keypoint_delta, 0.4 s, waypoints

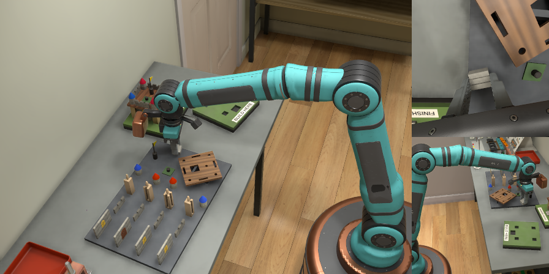R -154 1178 1122, 0 100 -1, -14 -1 -99, 32. Camera 1214, -3 71 70, 100 4 0

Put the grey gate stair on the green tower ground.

R500488500496500470505501531
